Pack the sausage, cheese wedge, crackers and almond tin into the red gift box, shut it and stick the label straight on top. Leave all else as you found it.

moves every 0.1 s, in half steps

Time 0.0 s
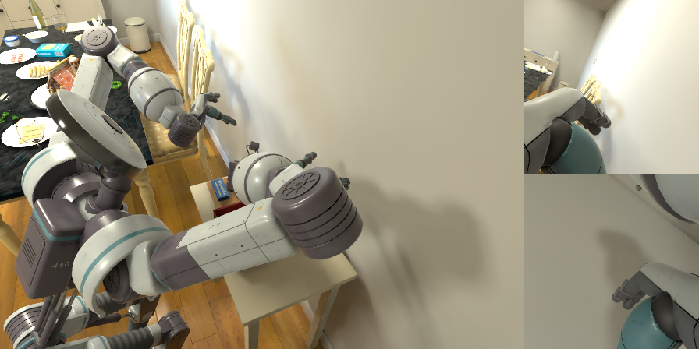C544 R552659422584503553553500415119t521486652i530630654m506630655e526601332 L469668513568547556551525417119t521513652i530370654m506370654e366619529

hold
Li499500500m500502500
Li497500500m500524498
Li494500500m500554482
Li493500499m502567454
Lm503548448
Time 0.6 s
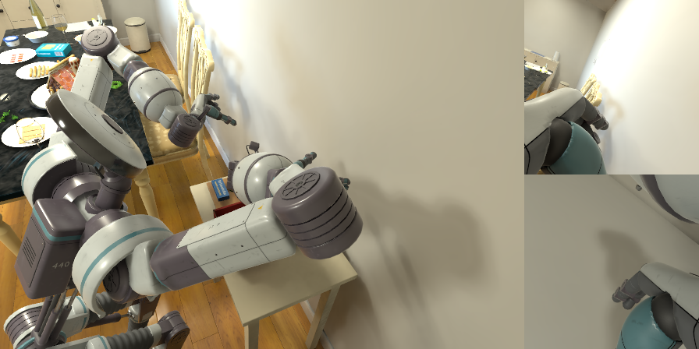C544 R552659422584503553553500415119t521486652i530630654m506630655e526601332 L469668513568547556551525418095t521514652i524372654m506425635e366619529

Lm502521463
hold
Lm500502492
Lm500500494
Ri499500500m500498500
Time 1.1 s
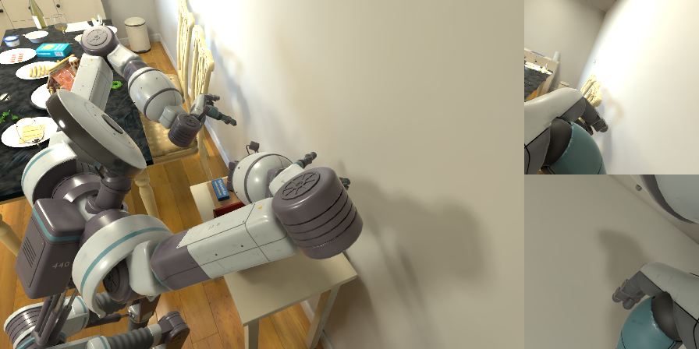C544 R552659422584503553553500415119t521486652i530630654m506630655e526601332 L469668513568547556551525418083t521514652i522375654m508446594e366619529

Ri497500500m500476498
Ri494500500m501446482
Ri493500499m502433454
Rm502452448
Rm502479463
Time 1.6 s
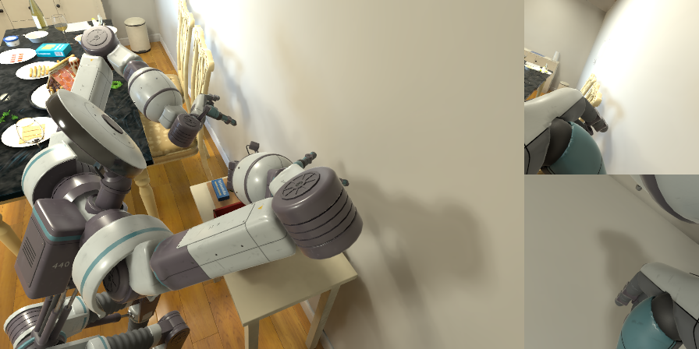C544 R552659422584503553553500415085t521486652i522626654m508557606e526601332 L469668513568547556551525418083t521514652i522375654m508445593e366619529

hold
Rm501498492
Rm500500494
R500498500 L500498500
R500490500e491480503 L500490500e498488496
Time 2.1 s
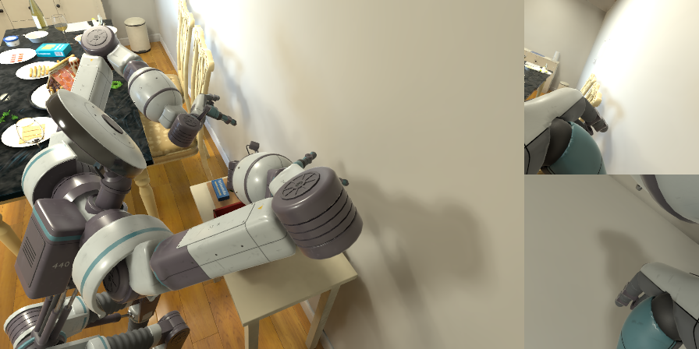C544 R552659422584503553553500415084t521486652i522625654m508555593e526601332 L469668513568547556551525418083t521514652i522375654m508445593e366619529

R498480499e484462506 L498480499e498480496
R497468498e481454506 L497470498e497474498
R498464499e482450505 L498464499e497472498
R500458500500500500500e481444504 L500458500e494468498
R500450500e478442500 L500450500e492466497
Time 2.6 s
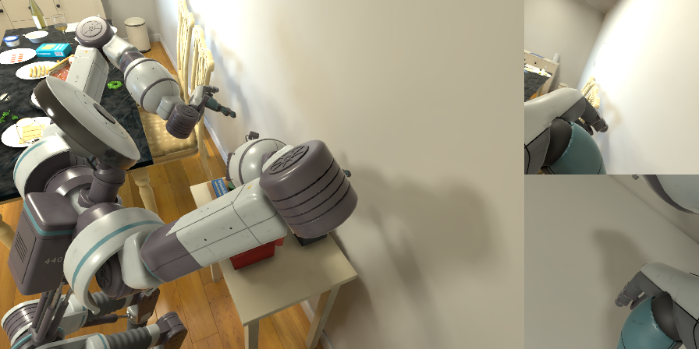C544 R552649421584503554554500416084t521486652i522625654m508555593e521588333 L469658512568547556551525418083t521514652i522375654m508445593e365612528

R500446500e478442497 L500446500501500498500e489466498
R498452499e482448498 L500452500e494466498
R498460499500500500500e487452501 L500460500e496468499
R502462501e489454502 L500460500e496468499
R502458501e487452501 L500458500e494468498
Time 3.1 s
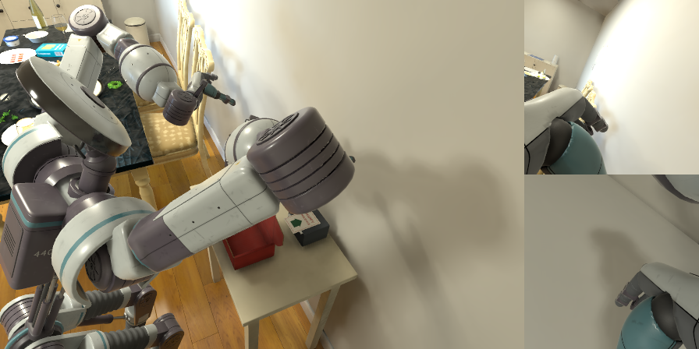C544 R552636421584503554554500416084t521486652i522625654m508555593e516574332 L469645512568546556551525418083t521514652i522375654m508445593e363603528

R500456500e487452498 L500456500e494466498
R498458499e488454499 L500458500e496468499
R498460499e489456502 L500462500e496468499
R500462500e489456502 L500462500e496468499
R502462501e490456500 L500462500e496468499
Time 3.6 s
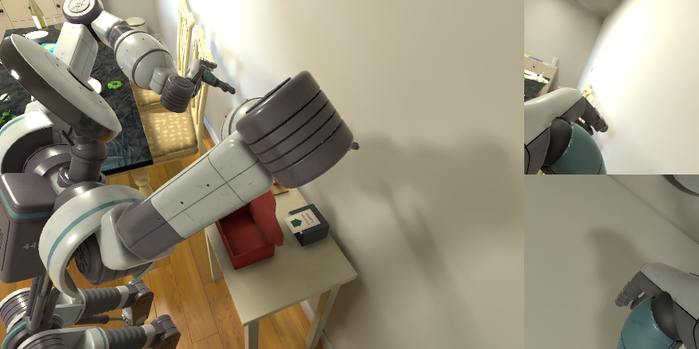C544 R552625421584502553553500415084t521486652i522625654m508555593e513562332 L469634512568546556551525418083t521514652i522375654m508445593e362594527

R500460500e490456500 L500460500e496468499
R498458499e489454502 L498460499e496468499
R498456499501500498500e490452500 L498456499e494466498
R500458500e492456502 L500456500e494466498
R500460500e494458498 L500460500e495466497
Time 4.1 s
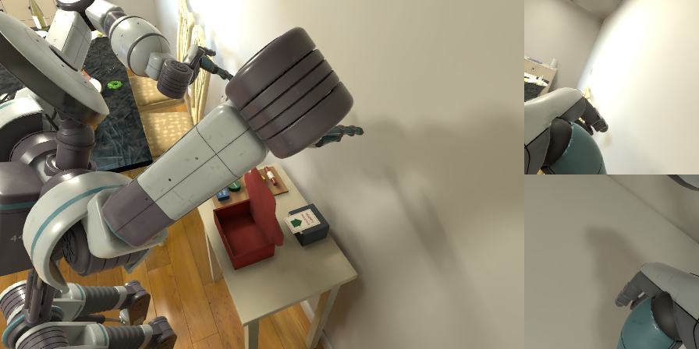C544 R551614421584502553553500415084t521486652i522625654m508555593e510549333 L469622512568546556551525418083t521514652i522375654m508445593e360585527

R501458498e495460494 L500458500e495466497
R501460498e496460495 L500458500501500498500e495466497
R498458499e497460498 L498460499e493466495
R498456499e496460495 L498458499e492464494
R498456499e496460495 L498456499e493462493
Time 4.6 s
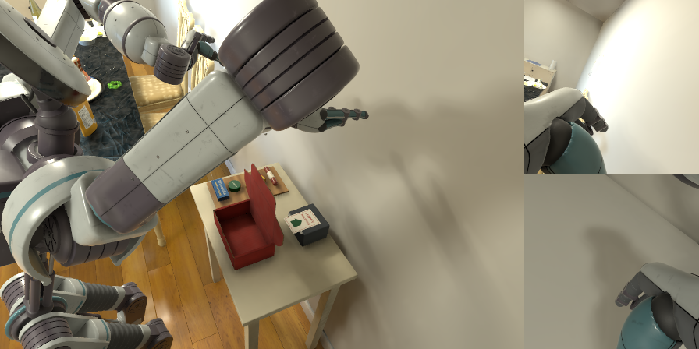C544 R551602421585502553553500415084t521486652i522625654m508555593e509539332 L468611512569545557551525418083t521514652i522375654m508445593e359575526

R498460499e497460498 L498458499e491462492
R500458500e496460495 L500456500e490460490
R500458500e495462494 L500458500e488462489
R500462500e496466495 L500462500e489466488
R502470501e496470499 L502470501e490468486
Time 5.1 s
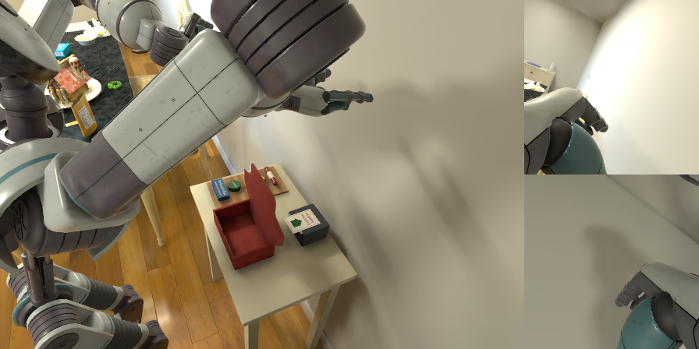C544 R551591421585501553553500415084t521486652i522625654m508555593e508528331 L468599512569545557551525418083t521514652i522375654m508445593e356565523

R503480502e496474502 L503480502499500502500e490472486
R503494502499500502500e498486503 Le493490493
R505502503498500503500 L502502504499500502500
R503510502 L502510504e500518507
R501496503
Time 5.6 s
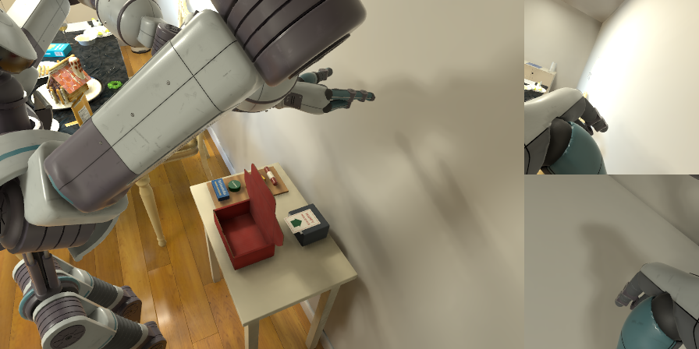C544 R552591422585504553553500415084t521486652i522625654m508555593e508525332 L469600513568547556551525418083t521514652i522375654m508445593e356564522

L500490500
hold
hold
L498496499500502500500
L501504498499502502500
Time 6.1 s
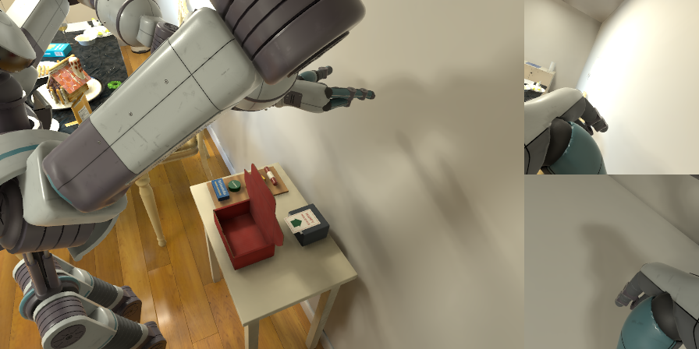C544 R552590422585503553553500415084t521486652i522625654m508555593e507525332 L469599512568547556550525417083t521514652i522375654m508445593e355564522

L502512497496502502500
L505522493491502503500
L507532490487504505500
L509542484485506507500
L509552480483508508500
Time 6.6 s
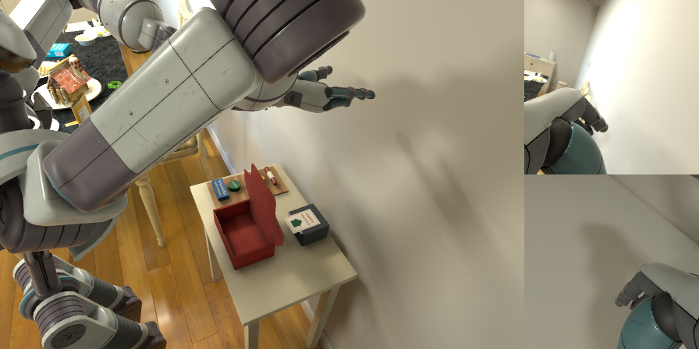C544 R552590422585503553553500415084t521486652i522625654m508555593e507525332 L471609509568556548546518413083t521514652i522375654m508445593e356567523

L510562475477510509500
L509570470472512510500
R500498500 L508580464469512510500e503530507
L504586455466512511500e503528507
L504588445462512513500e504536508
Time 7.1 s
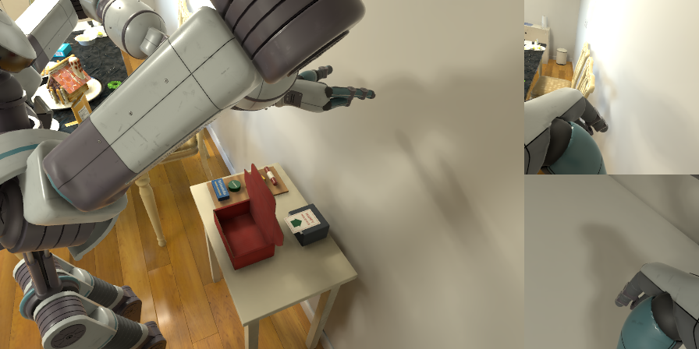C544 R552590422585503553553500415084t521486652i522625654m508555593e507525332 L473631498565572523536497407083t521514652i522375654m508445593e358575525

L501592435459512513500
L497592427455514513500
L493592418450514512500
L487588409449512511500
L484582399444510510500
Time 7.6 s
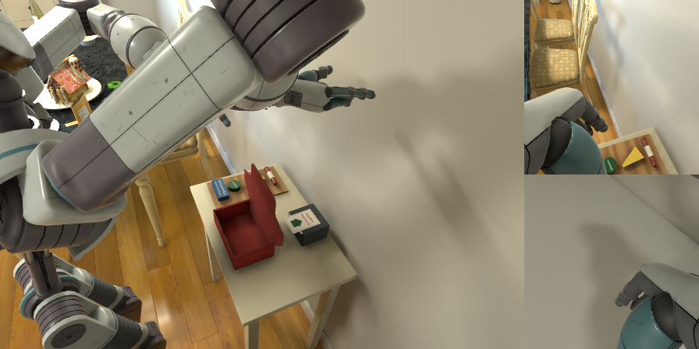C544 R552590422585503553553500415084t521486652i522625654m508555593e507524332 L471656474557580482529461413083t521514652i522375654m508445593e359589527

L480574392442510511500
L477564385439508511500
L475552381437506510500e492560504
L476536379436502509500e489560502
L475522381433500510500e486566500
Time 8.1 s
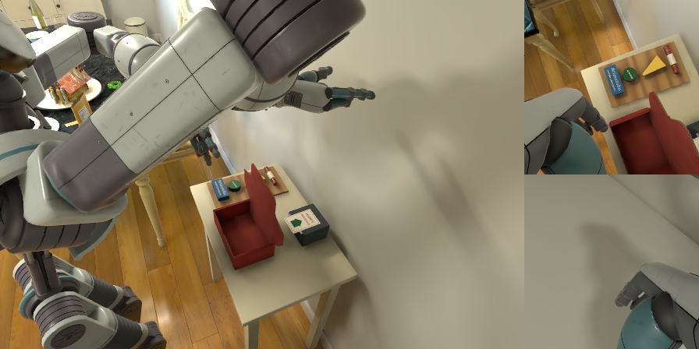C544 R552590422585504553553500415084t521486652i522625654m508555593e507525332 L465669444549565442531425441083t521514652i522375654m508445593e358606528

L475506384431498509500e482568498
L476498387430494510500
L482482395430490510500
L487468409432488511500
L491460421432484511500
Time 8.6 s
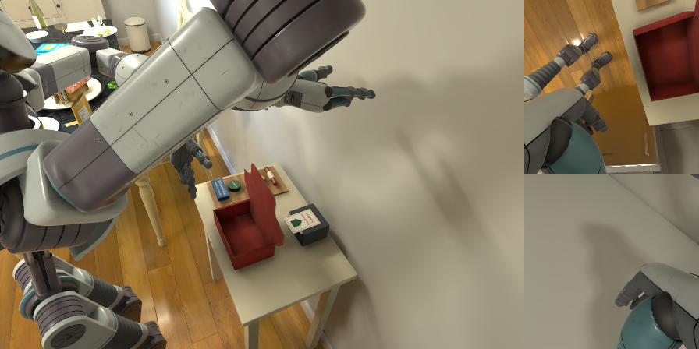C544 R552590422585503553553500415084t521486652i522625654m508555593e507525332 L460663411551520417543410504083t521514652i522375654m508445593e355625527

L498454433433482512500e472566488
L503452449433478512500e471564485
L510450464437476515500e468566483
L515454479438474516500e466568479
L520456492440472517500e464564478
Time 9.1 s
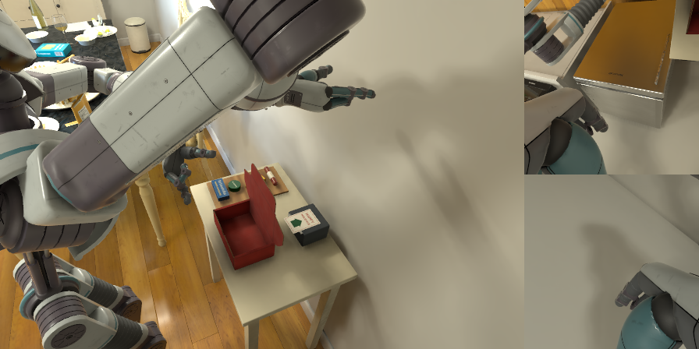C544 R552590422585503553553500415084t521486652i522625654m508555593e507524332 L463648401569483430546436561083t521514652i522375654m508445593e348641523

L523466506443472519500e464564478
L526472515446472521500e465560476
L527480524450470524500e464556475
L526492530453470523500e462554474
L524504536454470524500e462552474
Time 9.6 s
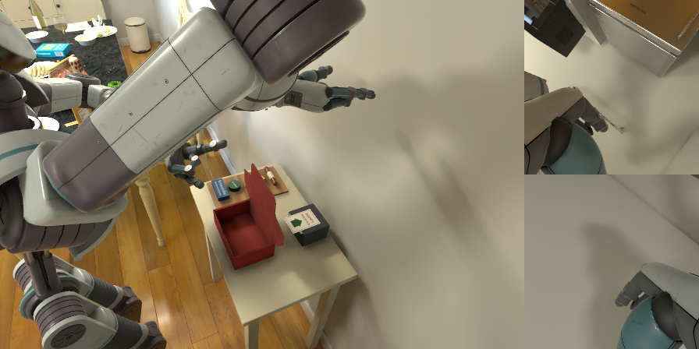C544 R552590422585503553553500415084t521486652i522625654m508555593e507525332 L471643408589475462534482592083t521514652i522375654m508445593e339655518

L523510540459472525500
L521516541463474526500
L517524539465474527500
L514530536467476526500e468534476
L511536534471478524500e471528478
